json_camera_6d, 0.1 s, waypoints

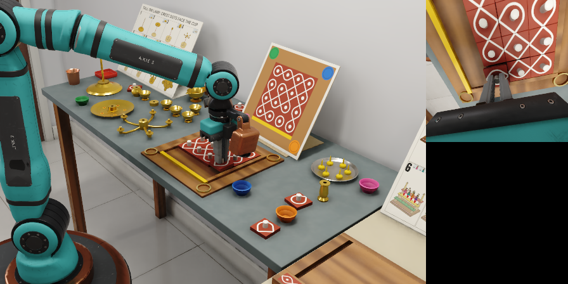R 23 42 1339, 0 89 46, 78 -29 55, 11. Camera 703, 0 -89 -46
{"arm": {"position": [0.023, 0.042, 1.339], "rotation": [-0.626, -0.362, 0.691, 0.780, -0.291, 0.554], "gripper": 0.011}}

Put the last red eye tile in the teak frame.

{"arm": {"position": [0.023, 0.045, 1.341], "rotation": [-0.626, -0.362, 0.691, 0.780, -0.291, 0.554], "gripper": 0.000}}
